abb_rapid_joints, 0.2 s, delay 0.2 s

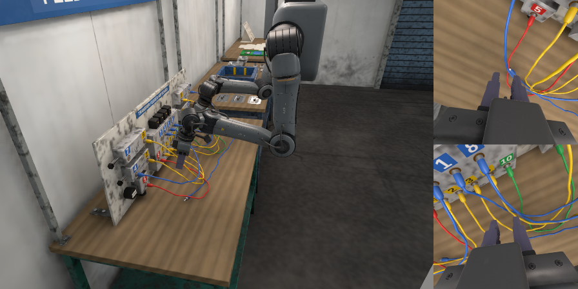R joints 11 8 -32 103 -50 -94 97, 453 -72 222, 37 -10 -92, -28 -96 0, 26. L joints -10 5 0 117 27 -92 -12, 412 316 218, 26 6 -96, 24 -97 0, 23. Torso joints 689. Base. Camera 32 1247 871, 20 -85 -49, -97 -22 -2
T_ROB_R: MoveAbsJ [11.3,8.3,-31.5,102.9,-49.6,-94.4,97.2], vmax, fine, tool0;
T_ROB_R: g_MoveTo 26.3;
T_ROB_L: MoveAbsJ [-9.9,5.1,0.4,116.8,27.3,-92.5,-12.1], vmax, fine, tool0;
T_ROB_L: g_MoveTo 23.4;
Set_torso [688.6];
Set_base [0.0,0.0,0.0];

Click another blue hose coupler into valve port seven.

T_ROB_R: MoveAbsJ [4.5,13.0,-28.9,108.9,-46.1,-98.8,108.2], vmax, fine, tool0;
T_ROB_L: MoveAbsJ [-12.9,17.9,-17.6,120.8,34.8,-95.7,16.2], vmax, fine, tool0;
Set_base [0.0,-0.1,0.0];
